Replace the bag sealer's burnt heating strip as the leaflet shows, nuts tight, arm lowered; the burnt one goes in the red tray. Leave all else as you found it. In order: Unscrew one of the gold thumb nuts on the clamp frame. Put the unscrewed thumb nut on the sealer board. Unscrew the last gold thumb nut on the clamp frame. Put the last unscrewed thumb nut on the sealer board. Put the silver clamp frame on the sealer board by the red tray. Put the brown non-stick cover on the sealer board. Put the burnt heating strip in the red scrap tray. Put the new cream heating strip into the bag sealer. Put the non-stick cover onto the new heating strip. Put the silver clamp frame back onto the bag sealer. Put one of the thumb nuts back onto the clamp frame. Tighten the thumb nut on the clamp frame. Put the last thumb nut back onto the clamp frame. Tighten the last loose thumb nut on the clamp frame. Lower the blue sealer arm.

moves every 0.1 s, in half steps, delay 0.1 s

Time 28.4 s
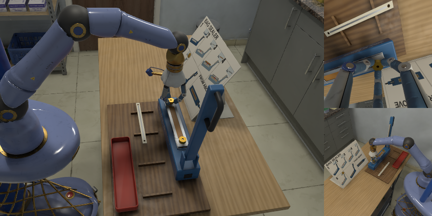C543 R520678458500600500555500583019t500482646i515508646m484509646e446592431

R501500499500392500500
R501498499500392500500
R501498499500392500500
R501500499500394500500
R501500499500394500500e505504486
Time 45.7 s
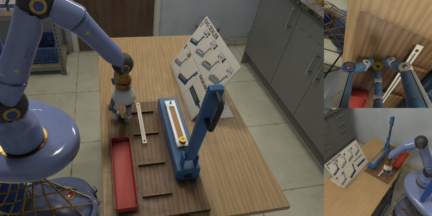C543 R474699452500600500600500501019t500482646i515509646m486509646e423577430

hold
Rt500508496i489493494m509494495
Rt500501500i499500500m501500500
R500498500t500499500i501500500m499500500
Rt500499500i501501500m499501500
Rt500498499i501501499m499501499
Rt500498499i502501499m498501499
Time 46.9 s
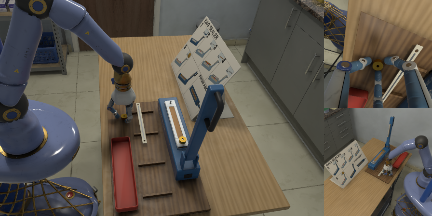C543 R474698452500600500600500501036t500474646i523513646m478513646e423576430

Rm499500500
R500492500
R500478500
R507466493500512500500
R522458483500532500500
R539456468500560500500
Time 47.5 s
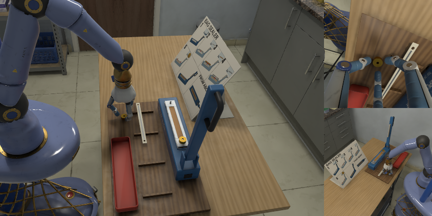C543 R475694451500600500600500497037t500473646i523513646m477513646e421575428

R559458454500588500500
R570462445500604500500
R571462444500610500500
R570462442499610499500
R570462442497608500500
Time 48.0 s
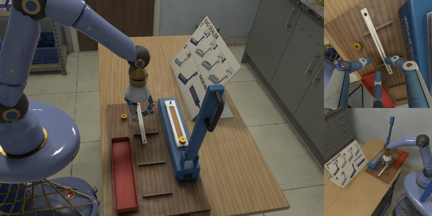C543 R490683439500600501566501425037t500473646i523513646m477513646e423576427

R573466442500610500500
R574470441499610499500
R574476441499608499500
R574482441499610499500e558542515
R575488439499608499500e564550512
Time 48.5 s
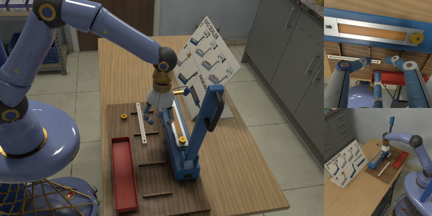C543 R510674423500600500469500405037t500473646i523513646m477513646e435582429

R575492439499606499500
R564496448499590499500
R543498464499564499500
R525498480500536497500
R510498493500514497500
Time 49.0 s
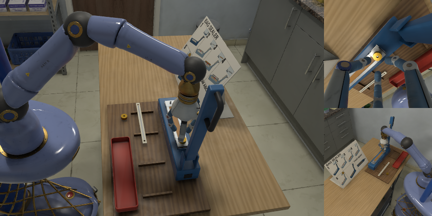C543 R528672409499600500407499462037t500473646i523513646m477513646e451596429

hold
R499500501500500500500
hold
hold
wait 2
R501508499
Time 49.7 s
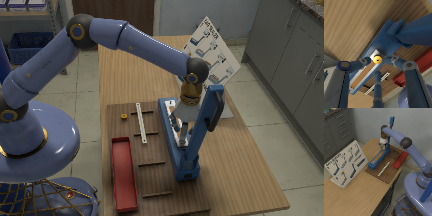C543 R529671408500600500405500468037t500473646i523513646m477513646e451597429

R501518499
R500524500
R500526500
R500524500
R500520500
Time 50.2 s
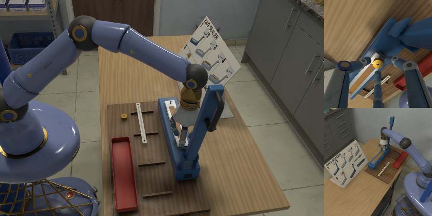C543 R529677408500600500405500468037t500473646i523513646m477513646e453598429

R500512500
hold
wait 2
Rt500504500i496498500m504498500
hold
Rt500504500i496498500m504498500
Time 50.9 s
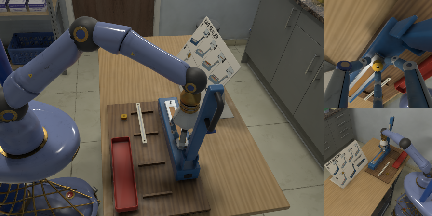C543 R529679408500600500405500468036t500474646i522513646m478513646e453599430

Rt500504500i496498500m504498500
Rt500504500i496498500m504498500
Rt500504500i496498500m504498500
Rt500504500i496498500m500500499
Rt500499500i496497500m499500499
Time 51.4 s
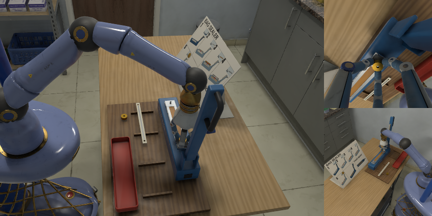C543 R529679408500600500405500468024t500480647i516510646m482510647e453599430

Rt500508497i490494495m512493495
Rt500515493i482490489m521488489
R499500501500474500500t500517491i481489487m523487487
R500500500500430500500m521487488
R500498500500402500500t500516492m521489488
R500498500501392499500t500518491i480487486m524488486
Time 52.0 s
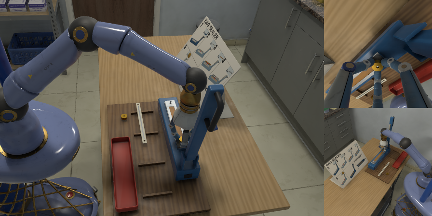C543 R529679408500600500416500446019t500482646i514509646m483509646e453598428

R499498501503390500500t500520489i477486484m526487483
R499498501500392500500t500522488i475485482m529485481
R500498500500392500500i474485481m528485481
R499498499500390500500
R499498499500390500500
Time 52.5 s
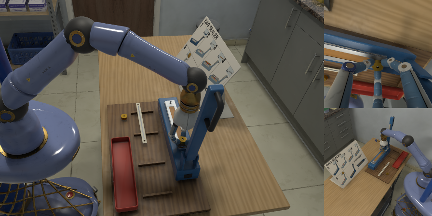C543 R529679408500600500502500400019t500482646i514508646m484509646e452595422

R499498499503392500500
R499498499503392500500
R499498499500390500500
R499498499500390500500
R499498499500392500500e500498483
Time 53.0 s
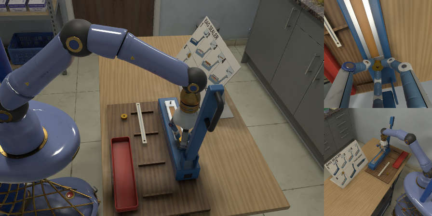C543 R529679409500600500587500451019t500482646i514508646m484509646e451594415

R500498497500392500500
R500498497500390500500
R500498497503390500500
R500498497503392500500
R501498499500392500500
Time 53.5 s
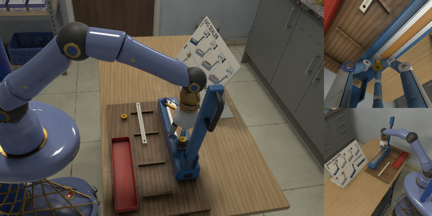C543 R529679409500600500587500550019t500482646i514508646m484509646e451593409

R501498499500392500500
R501498499500390500500
R501500499501390499500
R501500499501392499500
R503498500500392500500
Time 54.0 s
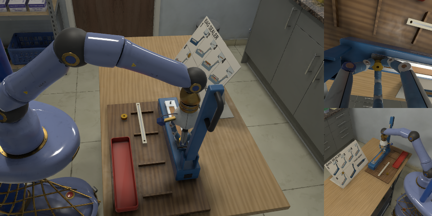C543 R529679408500600500502500600019t500482646i514508646m484509646e451594403

R501498501500416500500
R501498501501460499500
hold
R501498501500500500500
hold
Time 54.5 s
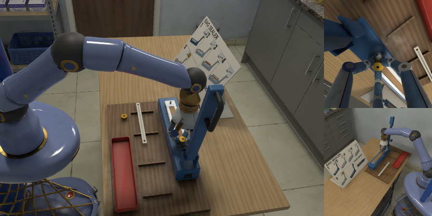C543 R529679408500600500446500584019t500483646i514508646m484509646e451594399

hold
Rt500511495i486491492m515492493
R501500501500506500500t500501500i499500500m501500500
R501500501500514500500t500499500i501500500m499500500
R501500501500526500500t500498500i501501500m499500500
R501500501500558500500t500498499i501501499m498500499
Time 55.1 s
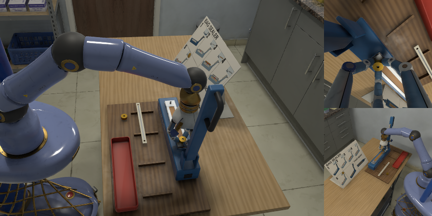C543 R529679408500600500450500586022t500481646i516509647m483510647e451594400

R500500500500590500500t500498499m498501499
R500500500500606500500i500502499m498501499
R500500500500608500500t500499500m498501500
R500500500500606500500
R500500500500606500500i502500500
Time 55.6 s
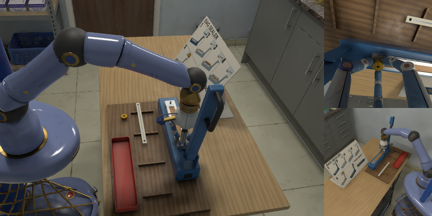C543 R529679408500600500527500596027t500478645i518511646m481511646e451594404

R500500500499608501500t500499501i502500501
R500498500500606503500t500498501e502500530
R500498500500606500500i501501501m499501501
R500500500500606500500
R499500499500606500500i501500500
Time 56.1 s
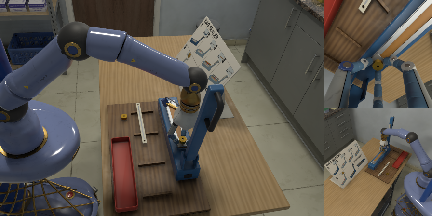C543 R529679408500600500596500529030t500477646i520512647m480512646e451593411

R500500500500606500500
R500500500500606500500
R500500500499608501500
R499500499499608501500
R500498500499606499500
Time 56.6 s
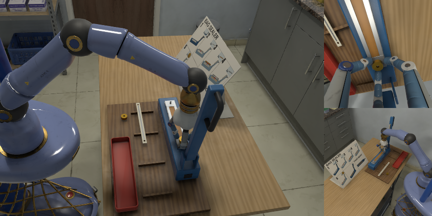C543 R529679408500600500575501434032t500476647i521512647m479512647e452594417

R500498500499606499500
R500500500500606500500
R500500500500606500500
R499500499500606500500
R500500500500606500500
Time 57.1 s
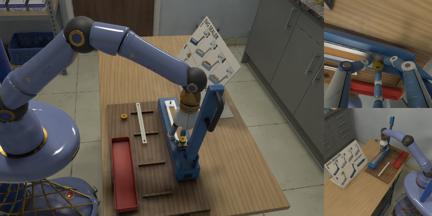C543 R529679408500600500484500401032t500476647i521512647m479512647e452595423

R500500500499606501500
R500498500499606501500
R500500500500600500500
R500500500500562500500
hold
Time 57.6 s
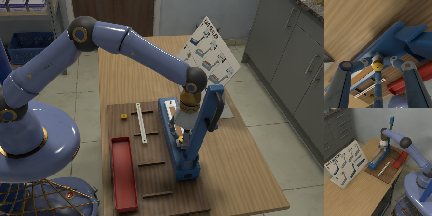C543 R529679408500600500409500459032t500476647i521512647m479512647e453598428

R500498500500502500500
hold
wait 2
Rt500505500i495498500m504497500
R499500499500496500500
R499500499500494500500t500505500i495498500m505497500
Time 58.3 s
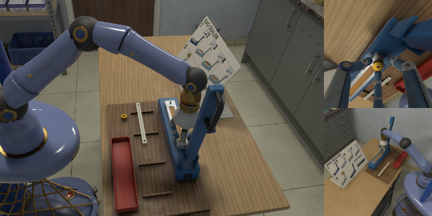C543 R529679408500600501405500468030t500477647i520511647m480512647e453598429

R500500500500494500500i495497500m505497500
R500500500500486500500t500500499i495497500m500500499
R500500500500472500500t500506497i493495496m508495496
R500500500500440500500t500513494i486491491m516491491
R500500500500410500500
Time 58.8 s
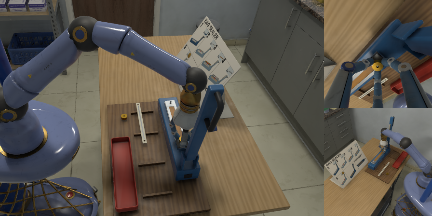C543 R529679408500600500410500455023t500480646i515509648m482509647e453598428

R500500500501396499500t500513495i487491492m517492492
R500498500501394499500t500514493i485489490m519492490e495494485
R500498500500394500500t500516493i483488489m521491489
R500498500500394500500t500516492i482488488m521490488
R499498499500394500500i482487488
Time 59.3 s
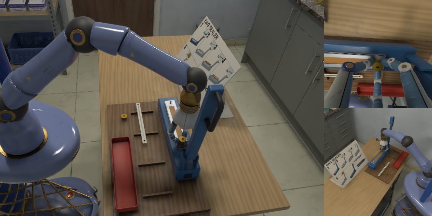C543 R529679408500600500483500402020t500482646i514509646m483509646e452596423

R499500499500394500500
R499498499500394500500
R499498499503394500500
R499500499503394500500
R499498499500394500500
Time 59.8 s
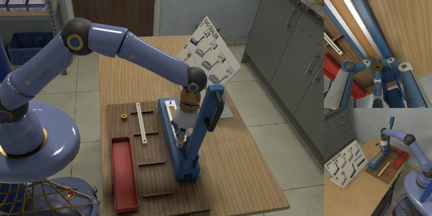C543 R529679408500600500574500433020t500482646i514509646m484508646e452594417

R499498499500394500500
R499500499500394500500
R499498499500394500500
R500498500500394500500
R501500499500394500500
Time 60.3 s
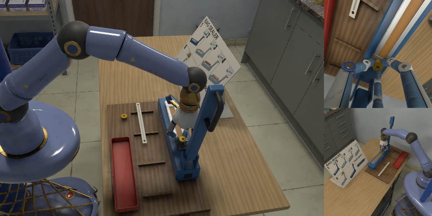C543 R529679408500600500596500526020t500482646i515509646m484509646e451593411

R501498499501396499500
R501498499503394500500
R500500500500394500500
R500500500500394500500
R500498500500394500500
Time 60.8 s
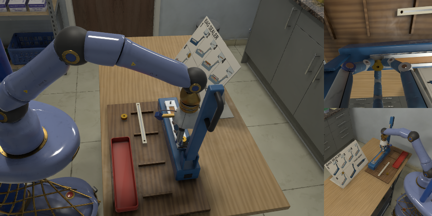C543 R529679408500600500530500595020t500482646i515509646m484509646e451594405

R501498499500394500500
R500498500501402499500i482486488m520491489
R501498501501438499500
hold
hold
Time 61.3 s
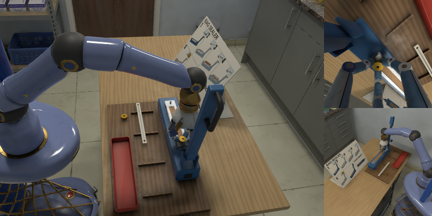C543 R529679408500600500447500585020t500482646i515509646m484509646e451594399

hold
Rt500508496i490493494m510494495
R500500500500506500500t500499500i499500500m500499500
R500500500500514500500i501500500m499500500
R500500500500526500500t500499500i501500500m499501500
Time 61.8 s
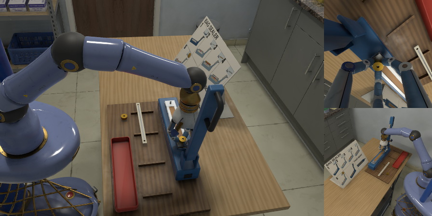C543 R529679408500600500448500585023t500481646i517509647m484510647e451594399

R500500500500558500500t500499500i501501500m499501500
R500500500499590501500t500498500i501501500m498501500
R500500500501604501500t500497499i502502499m497501499
R500500500500608500500t500498500e500496528
R500498500500608500500m498501500
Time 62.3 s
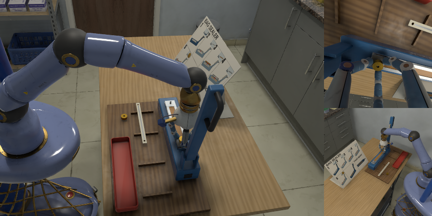C543 R529679408500600500516500599028t500478646i519510646m481511646e451594403

R501498501500606500500t500499501
R500500497499606501500
R499500499499606501500
R500500500500608500500i501501501
R500498500500606500500
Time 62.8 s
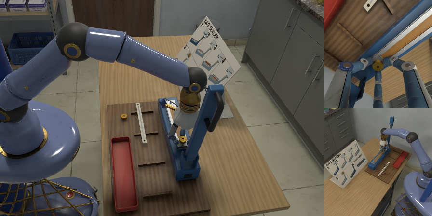C543 R529679408500600500592500538031t500476647i520511646m480512646e451593410

R500500500500606500500
R500500500500606500500
R500500500500608500500
R500500500499606501500
R500500500499606501500
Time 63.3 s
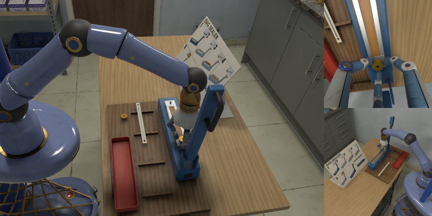C543 R529679408500600500581500442032t500476647i521512647m480512646e451594415

R500500500500606500500
R499498499499606499500
R499498499499608499500
R500500500500608500500
R500500500500606500500
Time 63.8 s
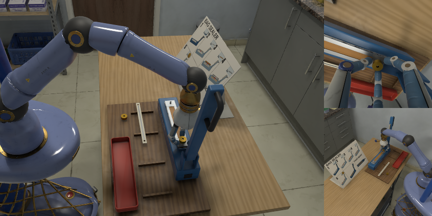C543 R529679408500600500494500400032t500476647i521512647m480512646e452595421

R500500500499606501500
R500500500499606501500e505512530
R500498500500606500500
R500500500500598500500
R500500500500562500500
